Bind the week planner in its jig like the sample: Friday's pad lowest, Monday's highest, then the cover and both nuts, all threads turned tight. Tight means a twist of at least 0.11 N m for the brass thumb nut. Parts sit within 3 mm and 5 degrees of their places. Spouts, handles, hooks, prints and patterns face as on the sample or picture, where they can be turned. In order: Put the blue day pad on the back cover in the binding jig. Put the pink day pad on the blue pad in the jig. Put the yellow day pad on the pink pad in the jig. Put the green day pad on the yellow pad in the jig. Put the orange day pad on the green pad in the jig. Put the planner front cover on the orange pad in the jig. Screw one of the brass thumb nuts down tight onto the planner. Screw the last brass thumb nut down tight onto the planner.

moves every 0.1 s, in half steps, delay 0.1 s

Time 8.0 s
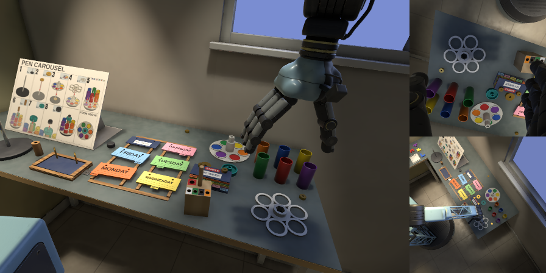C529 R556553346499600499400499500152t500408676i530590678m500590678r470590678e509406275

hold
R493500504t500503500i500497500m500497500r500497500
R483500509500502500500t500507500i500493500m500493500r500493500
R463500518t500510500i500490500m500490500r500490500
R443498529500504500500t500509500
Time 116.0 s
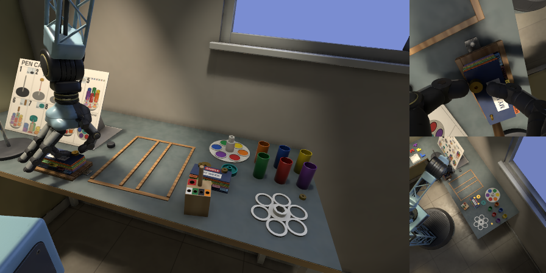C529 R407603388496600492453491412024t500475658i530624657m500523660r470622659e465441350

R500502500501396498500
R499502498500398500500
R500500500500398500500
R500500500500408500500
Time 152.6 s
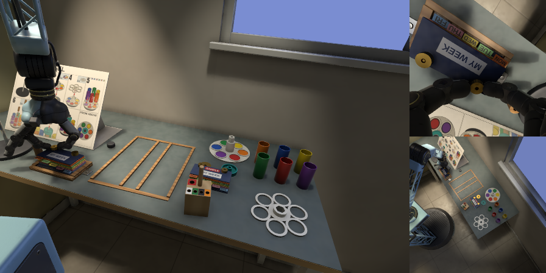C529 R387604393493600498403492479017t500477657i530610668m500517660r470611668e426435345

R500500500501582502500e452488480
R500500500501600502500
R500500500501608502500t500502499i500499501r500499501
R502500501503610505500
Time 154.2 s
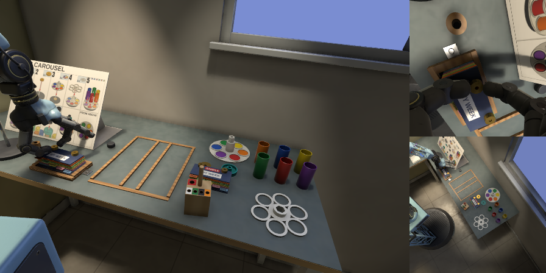C529 R388603394512598513571482568017t500478657i530609669m500518660r470610669e363445315

R501502498494602515500
R500502500495600511500
R499500498496596505500e466544494
R499500498499592504500
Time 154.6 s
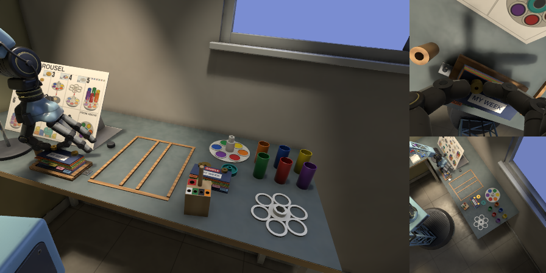C529 R388603393510600500600490501017t500478657i530609669m500518660r470610669e356454314

R501502498499590502500
R501502498499590502500e474540496
R500502500500590500500
R501502498500592500500
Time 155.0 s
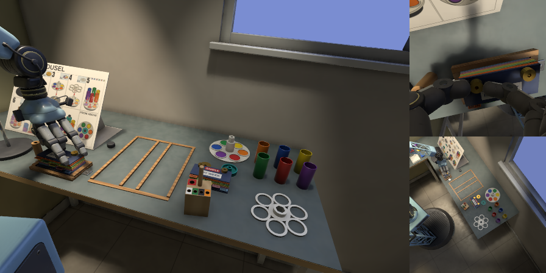C529 R388603393507600495578491438017t500478657i530609669m500517660r470610669e351461313

R501500498499594502500
R500500500499592502500e489524501
R500500500500582500500
R501502498500566500500
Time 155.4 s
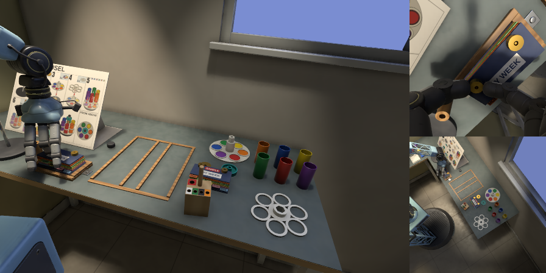C529 R388603393502600491521491403017t500477657i530609669m500517660r470610669e348466313

R502500499499538502500
R502500501499514502500
hold
hold
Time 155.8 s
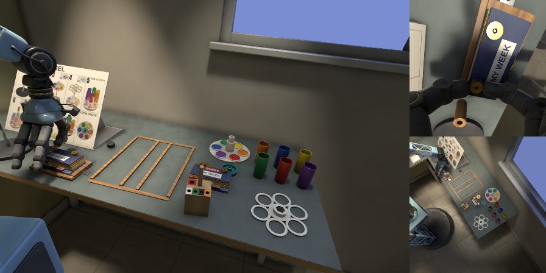C529 R388603393499600491496491400017t500477657i530609669m500517660r470610669e348467313

Rt500501500
R500498500500496500500m500499500
R500498500500474500500t500499500m500501500e497502497
R502500501501448498500
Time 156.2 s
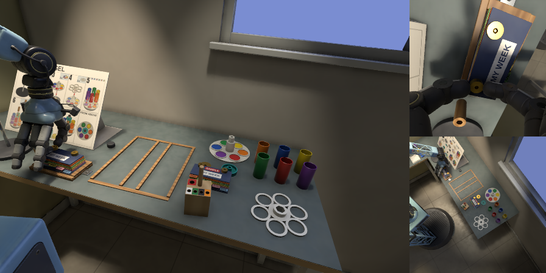C529 R388603393500600491504491401018t500477657i530609669m500518660r470610669e348467313

R502500501501426498500t500499500m500501500
R500498500500412500500t500498500m500501500
R502498501500408500500t500497500m500502500e511476499
R502498501501408498500t500498500m500502500
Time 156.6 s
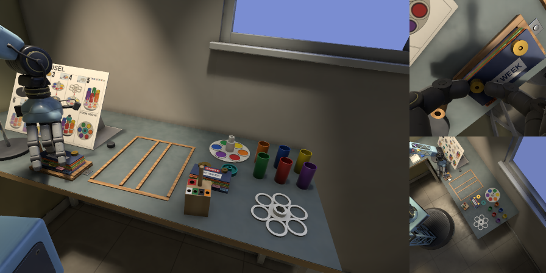C529 R388603393505600493561491421021t500475657i530609669m500520660r470610669e350462313

R500500500501410498500t500499500i500503498m500503500r500503498
R502500501500410500500t500501501i500509494r500508494e520468502
R502498501500410500500i500511492r500511492
R500498500501410498500i500510492r500510492
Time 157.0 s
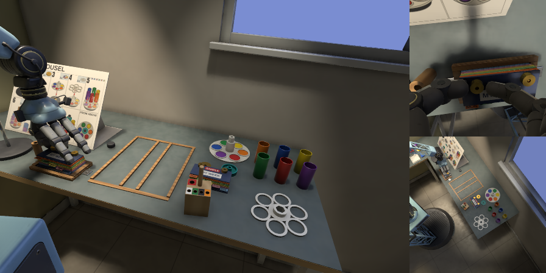C529 R388603393509600498597491477024t500475658i530617664m500522660r470617664e355456314

R499496502501410496500i500507494r500507494
R500496500502404492500r500503497e520466497
R500496500504400487500
R498496499508402486500i500502499r500503497
